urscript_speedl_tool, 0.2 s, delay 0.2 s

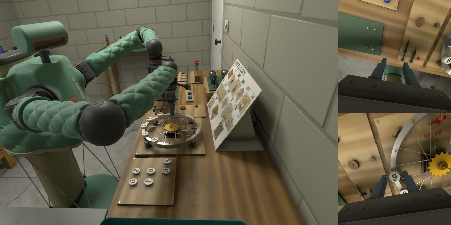R -25 499 930, 0 100 0, -7 0 -100, 45. L -97 430 1128, 0 100 0, -8 0 -100, 45. Base. Camera 559, -4 48 88, 100 8 0

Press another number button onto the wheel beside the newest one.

speedl(in_tool([0.000, 0.039, -0.066, 0.00, 0.00, 0.00]), a=5) # right
rq_move(151) # right
speedl(in_tool([0.000, -0.002, 0.000, 0.00, 0.00, 0.00]), a=5) # left
rq_move(150) # left
set_base([0.000, 0.000, 0.00])
